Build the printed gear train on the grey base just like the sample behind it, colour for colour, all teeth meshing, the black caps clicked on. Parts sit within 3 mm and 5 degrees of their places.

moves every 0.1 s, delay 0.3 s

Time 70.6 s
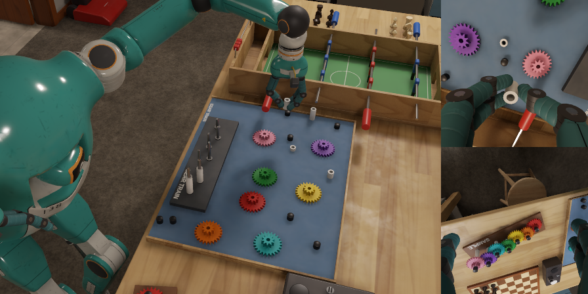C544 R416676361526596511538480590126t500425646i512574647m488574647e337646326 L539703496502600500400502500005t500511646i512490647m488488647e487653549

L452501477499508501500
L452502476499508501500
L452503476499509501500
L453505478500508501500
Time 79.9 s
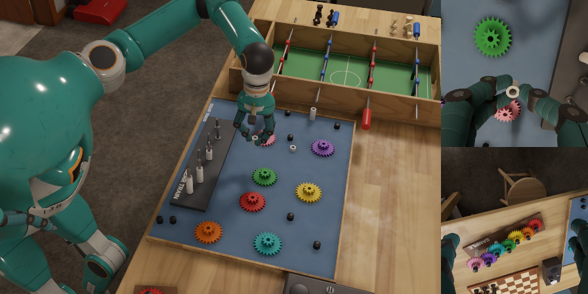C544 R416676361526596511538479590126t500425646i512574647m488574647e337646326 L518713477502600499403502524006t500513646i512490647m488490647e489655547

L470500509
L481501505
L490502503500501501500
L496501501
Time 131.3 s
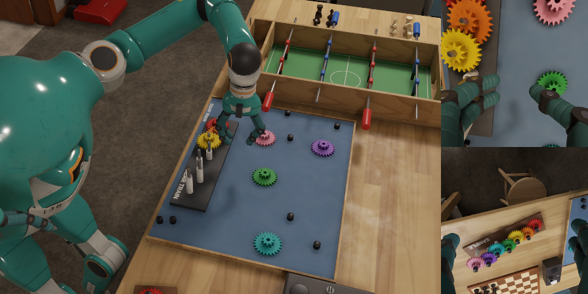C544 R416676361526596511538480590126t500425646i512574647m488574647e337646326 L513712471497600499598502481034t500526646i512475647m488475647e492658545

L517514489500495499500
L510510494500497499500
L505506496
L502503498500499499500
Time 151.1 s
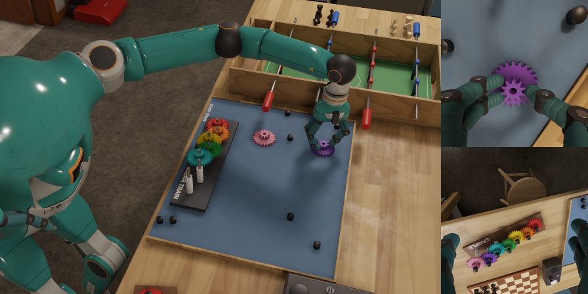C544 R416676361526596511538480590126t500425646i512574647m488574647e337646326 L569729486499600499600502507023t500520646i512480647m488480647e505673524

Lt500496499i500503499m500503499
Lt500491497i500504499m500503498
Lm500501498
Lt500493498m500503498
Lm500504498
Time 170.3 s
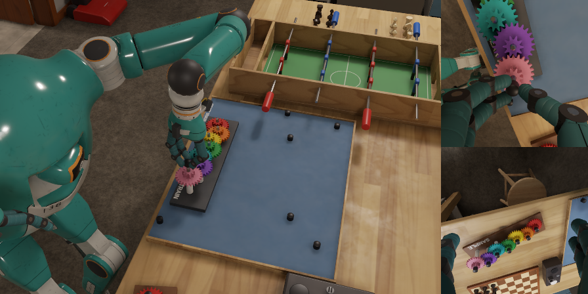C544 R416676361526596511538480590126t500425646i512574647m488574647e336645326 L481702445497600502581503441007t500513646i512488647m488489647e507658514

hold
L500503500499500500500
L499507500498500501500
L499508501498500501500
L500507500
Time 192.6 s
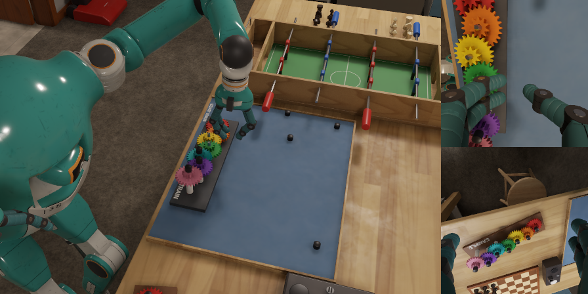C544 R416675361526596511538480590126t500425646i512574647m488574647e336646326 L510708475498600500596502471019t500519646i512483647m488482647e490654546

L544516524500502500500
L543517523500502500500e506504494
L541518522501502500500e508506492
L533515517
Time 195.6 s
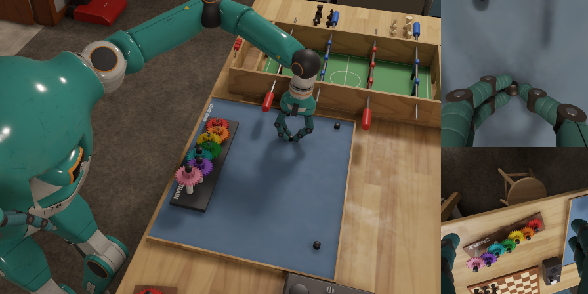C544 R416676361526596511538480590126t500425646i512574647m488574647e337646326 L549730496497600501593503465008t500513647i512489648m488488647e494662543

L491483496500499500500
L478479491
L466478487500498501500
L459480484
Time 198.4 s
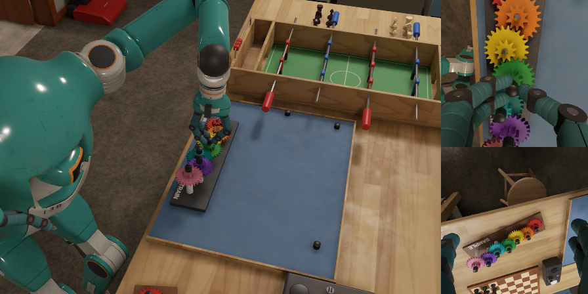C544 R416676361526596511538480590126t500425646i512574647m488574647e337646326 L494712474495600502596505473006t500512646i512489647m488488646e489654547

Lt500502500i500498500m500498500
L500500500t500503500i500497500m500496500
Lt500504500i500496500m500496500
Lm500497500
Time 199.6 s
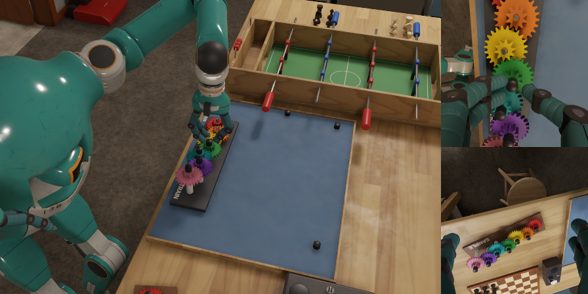C544 R416675361526596511538480590126t500425646i512574647m488574647e337646326 L494710474497600501596503473016t500517645i512484647m488484647e488653548

L500504500
L499505500
L499505500
L500506500i500499501
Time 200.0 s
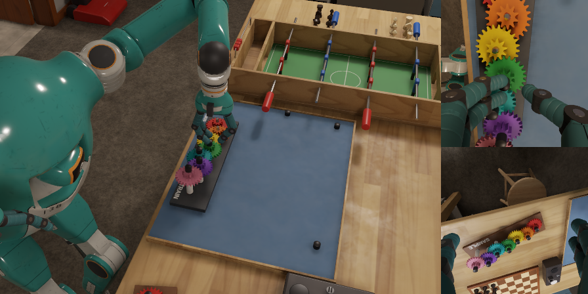C544 R416675361526596511538480590126t500425646i512574647m488574647e337646326 L496711473499600500596500473016t500517645i512484646m488484647e488653548

L500505500i500499502m500499501
Li500498502m500498501
hold
L500504500
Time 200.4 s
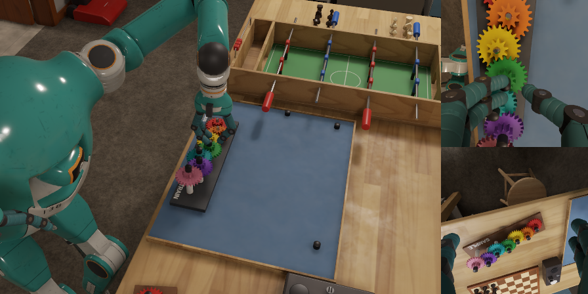C544 R416675361526596511538480590126t500425646i512574647m488574647e337646326 L496711473499600500596501473015t500517645i512485645m488485646e488654548

L501501500i500497502m500497501
L501498499
L501497499i500497502
Lm500500501
Li500501499m500501500
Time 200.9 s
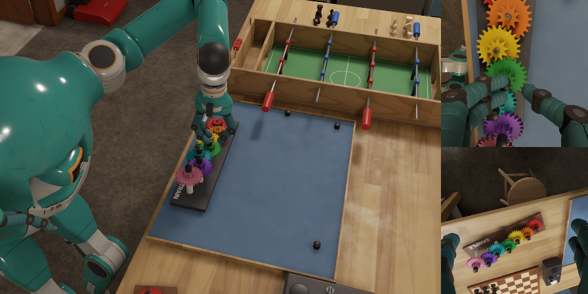C544 R416676361526596511538480590126t500425646i512574647m488574647e337646326 L496711473499600500596501473017t500517645i512484647m488483647e488654547

hold
L501499501500501500500t500502500i500500499m500500499
L508494504500505500500
L518490507500511500500t500501500m500499500
L532492513500519501500
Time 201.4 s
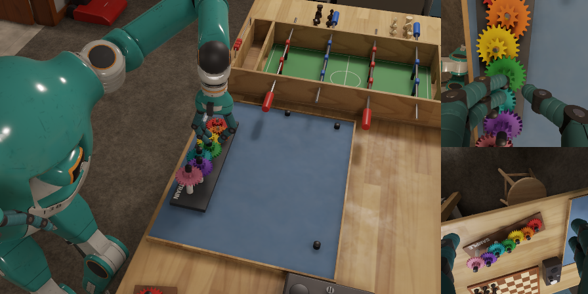C544 R416675361526596511538480590126t500425646i512574647m488574647e337646326 L496710473499600500596501473017t500517645i512483647m488483647e488653547

L543498518500527501500
L548502520500530500500
L550503520500531500500
L550504520500531500500e506503495
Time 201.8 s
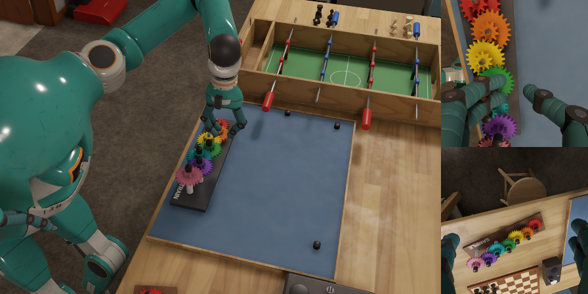C544 R416675361526596511538480590126t500425646i512574647m488574647e337646326 L504707476499600500590501457019t500519645i512483647m488483647e487653549

L550505520501531500500e508504493
L550505519501532499500
L550506520500532499500
L549507520500531499500
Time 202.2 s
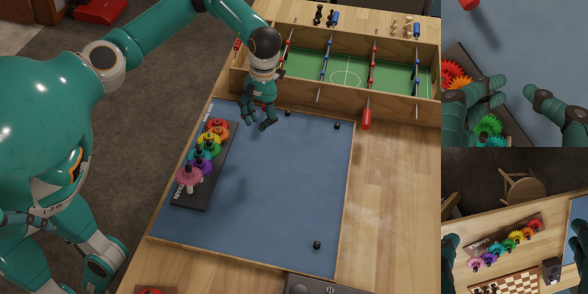C544 R416675361526596511538480590126t500425646i512574647m488574647e337646326 L526708485498600500562501421019t500519645i512482647m488483647e488654548

L549508519501531499500
L550508519501531499500
L550509519500531499500
L548514518500530499500
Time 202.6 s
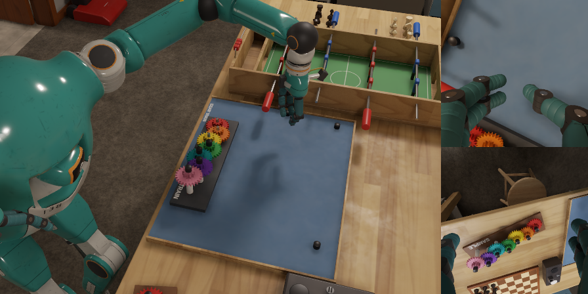C544 R416676361526596511538480590126t500425646i512574647m488574647e337646326 L548711494498600501519501402019t500519645i512482647m488483647e493658543

L545520516501527499500
L535521512501521499500
L524519508501515498500
L514513505501509498500
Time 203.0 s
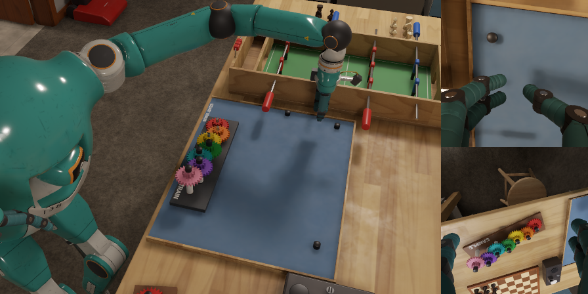C544 R416675361526596511538480590126t500425646i512574647m488574647e337646326 L570716502499600501473501404019t500519645i512482647m488483647e502665531

L508508502501505499500
L504504500
L501501500500501499500
hold
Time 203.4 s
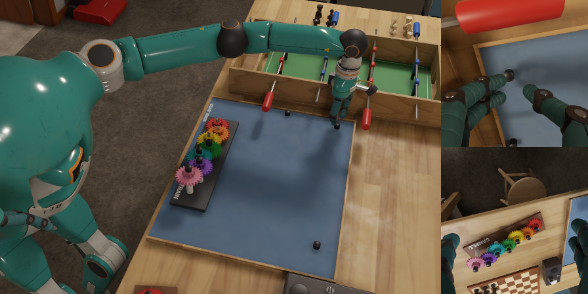C544 R416675361526596511538480590126t500425646i512574647m488574647e337646326 L581724507500600502450502413019t500519645i512482647m488483647e507670517

hold
L501506501
L502512502
L501513501
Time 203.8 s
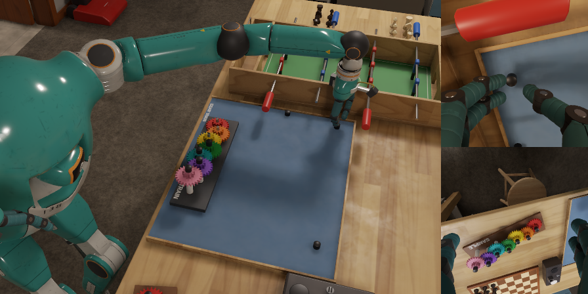C544 R416675361526596511538480590126t500425646i512574647m488574647e337646326 L582724507501600502449503414019t500519645i512482647m488483647e507670518

L500510500
L500507500
L500505500t500496500i500505500m500504500
Li500506500m500505500
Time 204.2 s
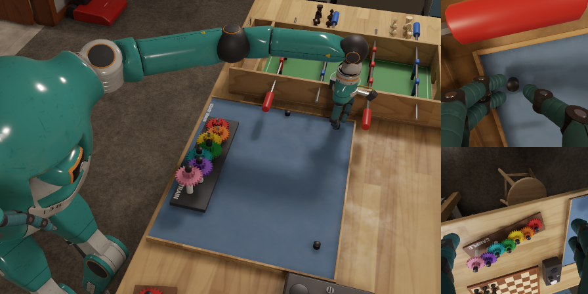C544 R416676361526596511538480590126t500425646i512574647m488574647e337646326 L582728507501600503449503414019t500519645i512482647m488483647e507672517

Lt500496500m500505500
Lt500496500i500506500m500505500
Lt500496500i500506500m500505500
Lt500501500i500506500m500506500
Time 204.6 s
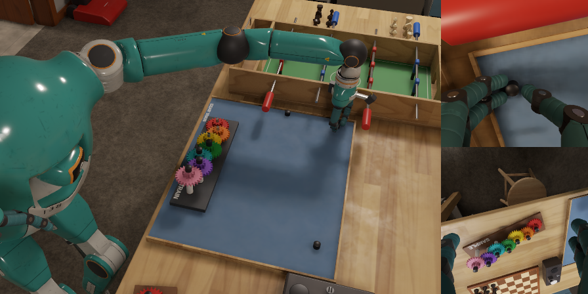C544 R416676361526596511538480590126t500425646i512574647m488574647e337646326 L582731507501600502449503414014t500516645i512485647m488485647e507673517

Lt500498499i500502499m500502499
Lt500496498i500502498m500502498
L500499499t500493498i500503498m500502498
L497491499500498500500
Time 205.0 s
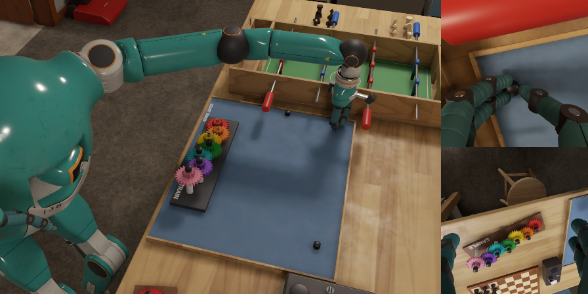C544 R416676361526596511538480590126t500425646i512574647m488574647e337646326 L582731507502600502449503414008t500514646i512490648m488489647e507673517

L493480498500495500500t500495499
L484470496500490500500
L473466493500485501500
L464470491500479501500
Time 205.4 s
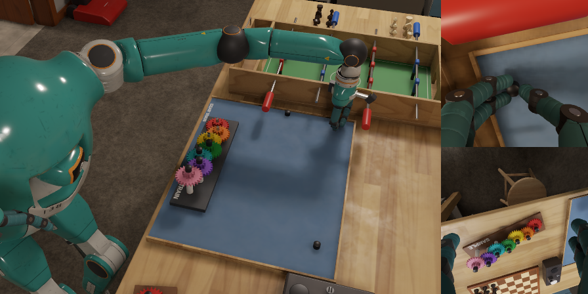C544 R416676361526596511538480590126t500425646i512574647m488574647e337646326 L581728507502600503451503413007t500513645i512490647m488489647e506671520

L458478489500475500500
L454487488500473500500
L452493487500471501500
L451496487499471501500
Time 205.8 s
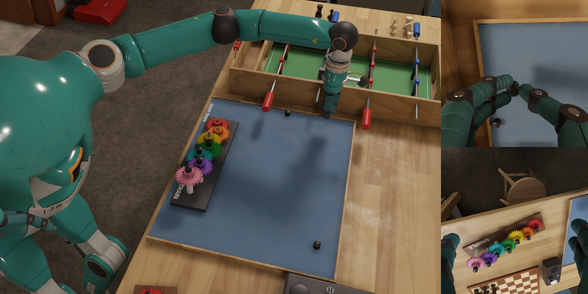C544 R416676361526596511538480590126t500425646i512574647m488574647e337646326 L571716504501600503470503405007t500513646i512490647m488489647e502665531

L451497487499471501500
L451497487500471501500
L451497486500470501500
L451498486499470501500
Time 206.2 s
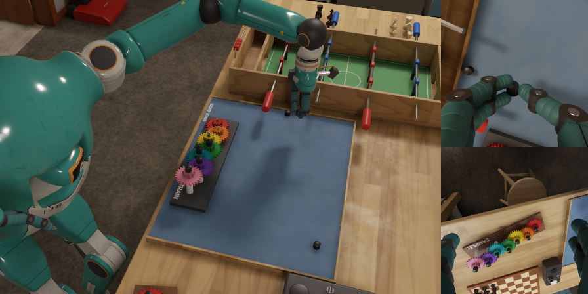C544 R416676361526596511538480590126t500425646i512574647m488574647e337646326 L550711499500600503512503401007t500513646i512490647m488489647e492658545

L451499487499471501500
L452499487499471501500
L452499487500470501500
L452500486500471501500
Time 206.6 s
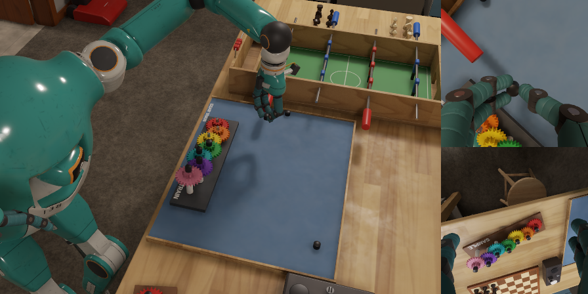C544 R416676361526596511538480590126t500425646i512574647m488574647e337646326 L528710493499600503554503416007t500513646i512490647m488489647e484652552

L454501487499473501500
L464503490499478501500
L475503493500484501500
L484503495500490501500
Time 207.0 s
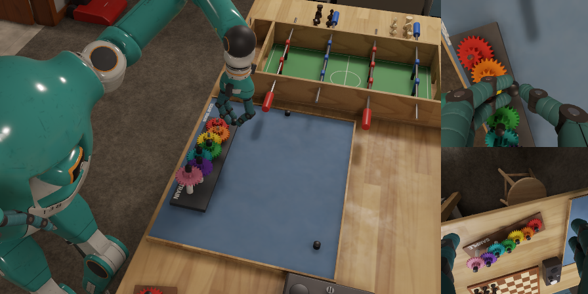C544 R416676361526596511538480590126t500425646i512574647m488574647e337646326 L507710488497600502585503447007t500513646i512490647m488489647e478647555

L491503497499494500500
L496502499
L499500499500499501500
L500500499
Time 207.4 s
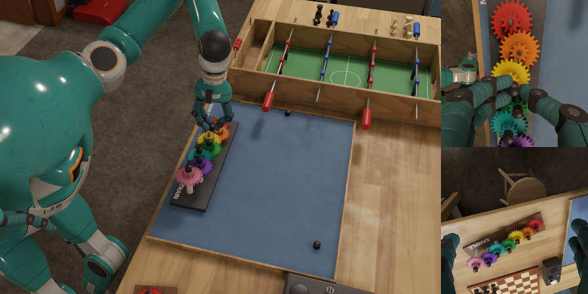C544 R416676361526596511538480590126t500425646i512574647m488574647e337646326 L494711485496600501595504470007t500513646i512490647m488489647e476646556

hold
L500501500
L500503500501500498500
L499506500501500497500
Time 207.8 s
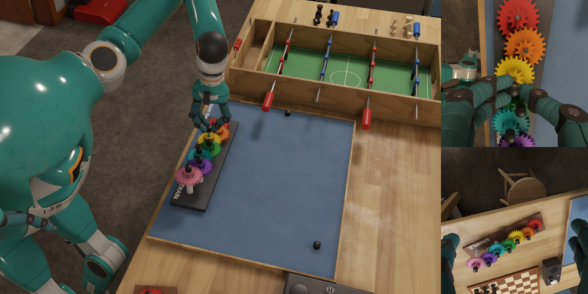C544 R416676361526596511538480590126t500425646i512574647m488574647e337646326 L493711484496600500596504473007t500513646i512490647m488489647e476646556

L499508500501500498500
L500508501
L500506501
L500505500t500496499i500502500m500502500
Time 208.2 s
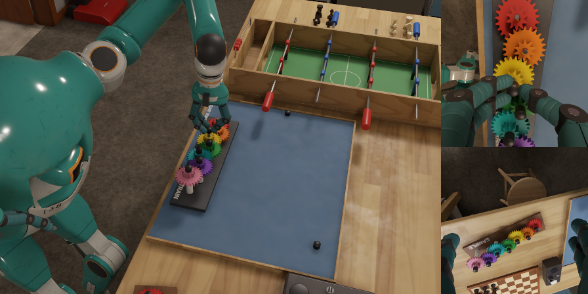C544 R416676361526596511538480590126t500425646i512574647m488574647e337646326 L493713484498600501596502473007t500513646i512490647m488489647e476646556

Lt500499500i500501500m500501500
Lt500501500i500499500m500499500
Lt500503500i500498500m500498500
Lt500504500i500496500m500497500
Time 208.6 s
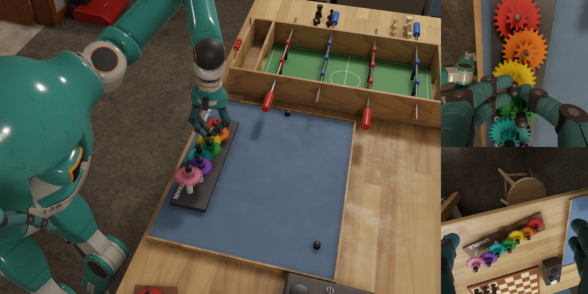C544 R416676361526596511538480590126t500425646i512574647m488574647e337646326 L493716484499600502596502473007t500513646i512490647m488489647e477647556

Lt500504500m500496500
Lt500502500i500497500
Li500497500
L500499500i500498499
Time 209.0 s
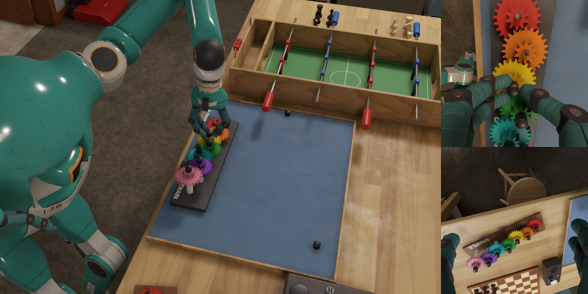C544 R416676361526596511538480590126t500425646i512574647m488574647e337646326 L493716484499600502596502473011t500516646i512488647m488487647e477647556

L500493500499500499500
L501488500t500499499e496500503
L505492499499500500500
L510498497498500500500
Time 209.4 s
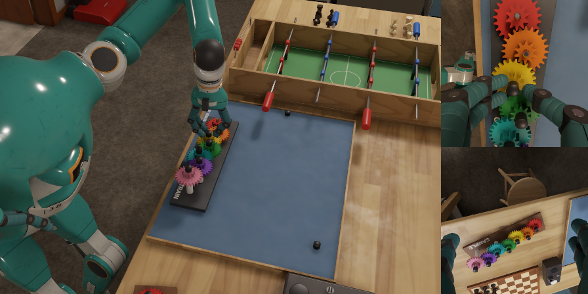C544 R416676361526596511538480590126t500425646i512574647m488574647e337646326 L493716484498600502596502473017t500518646i512484647m488484647e477647556

L508503498
L503504499
L499504500
L499505500
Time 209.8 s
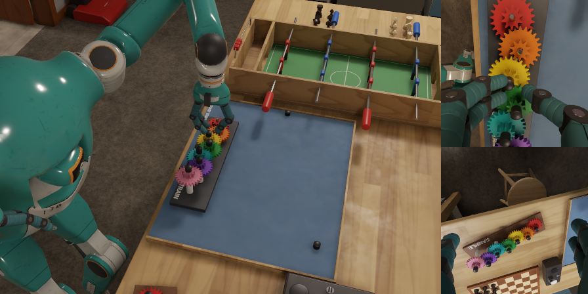C544 R416676361526596511538480590126t500425646i512574647m488574647e337646326 L495713484499600500596500473016t500517645i512484646m488484647e476647556

L500506500
L500506500m500499500
L500505500i500499501
Li500498502
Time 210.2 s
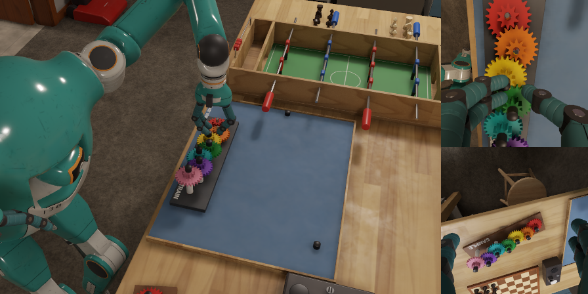C544 R416675361526596511538480590126t500425646i512574647m488574647e337646326 L496713484500600499596500473015t500517645i512485646m488485646e476647556

hold
Lm500498501
L501501500i500497503
L501498499
L501498499m500499501
